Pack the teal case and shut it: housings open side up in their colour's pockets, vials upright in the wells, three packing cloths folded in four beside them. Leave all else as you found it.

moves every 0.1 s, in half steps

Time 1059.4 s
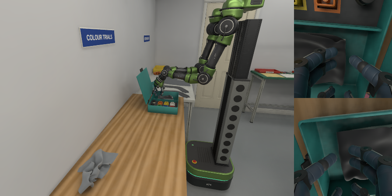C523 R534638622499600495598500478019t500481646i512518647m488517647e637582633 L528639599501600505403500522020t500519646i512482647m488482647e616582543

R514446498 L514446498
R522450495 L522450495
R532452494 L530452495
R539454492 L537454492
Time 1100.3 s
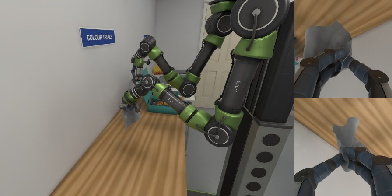C523 R481569485481598500554511417000t500495642i512508645m488507644e561578471 L471597439471578555411500454000t500506646i512496647m488497648e568585368

R523514486502480493500 L517476461491516497500
R524514484503478495500 L517476461489516497500
R524514484503478495500 L517476461489514497500
R524512482503478495500 L518476463489514497500
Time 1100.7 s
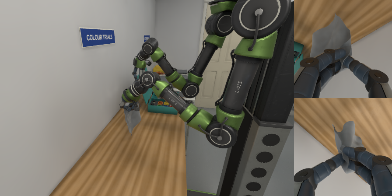C523 R485571483485599500565510424000t500495642i512508645m488507644e565579471 L473593432477582553407499462000t500506646i512496647m488497648e568585368

R524512482503478495500 L518476463489514497500
R523512480503478495500 L518474465489514497500
R523514480503478495500 L520474464487514498500
R525514479501478496500 L520476464487516500500
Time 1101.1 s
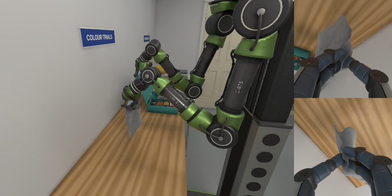C523 R488573480488599500573509432000t500495642i512508645m488507644e569581471 L476589426482585549405498469000t500506646i512496647m488497648e568585367

R525512479501478497500 L520474464487516500500
R524512478501478497500 L520476464489516499500
R524512478503478497500 L521474466489514497500
R524514476503478495500 L521474466489514499500
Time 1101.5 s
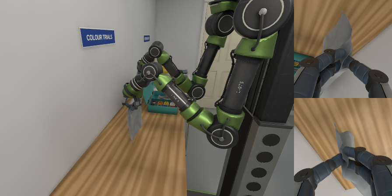C523 R492576476490599500582508444000t500495642i512508645m488507644e574582470 L480585420487589544402496479000t500506646i512496647m488497648e568585367

R524514476503478495500 L521474466487514500500
R524514476501478496500 L521474468487514500500
R522512478501482497500 L519478473489512499500
R517508482499486498500 L516482478491510499500
